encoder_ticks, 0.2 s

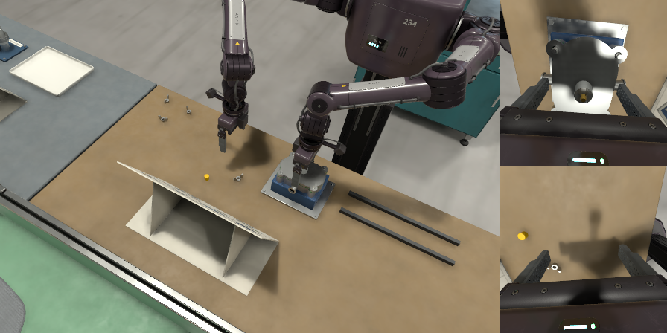R joints 106 59 -127 99 -66 4 40, 465 -341 91, 0 0 -100, -100 2 0, 110. L joints 96 -6 -113 72 -69 13 79, 478 -81 104, -1 0 -100, 100 -1 -1, 110. Torso joints 855. Base. Camera 1259 100 1088, -56 -26 -78, -48 87 5
3258,2719,602,3179,1297,2098,2499,110,3144,1975,766,2864,1258,2198,2942,110,855,0,0,2048

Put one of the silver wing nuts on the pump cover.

3258,2720,602,3180,1297,2098,2499,110,3148,1977,770,2866,1254,2201,2942,110,855,0,0,2048
